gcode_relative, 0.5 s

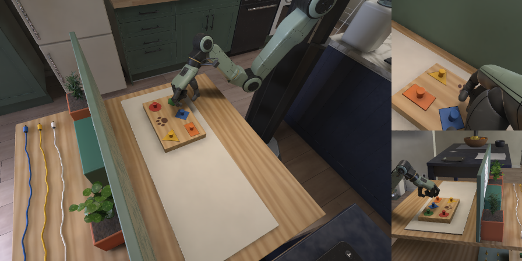R 526 -278 107, 8 22 -97, 94 -35 -1, 33, tips 20 20 135, 21 92 134, 8 53 88, -13 49 78. Base. Camera 1073 103 748, -54 -32 -78, -57 82 6

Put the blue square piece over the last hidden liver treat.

G91 G1 X-45.9 Y28.9 Z69.7 A-1.8 B-4.9 C-1.3 S33.7
M100 (ring) 0.0 -0.4 0.9
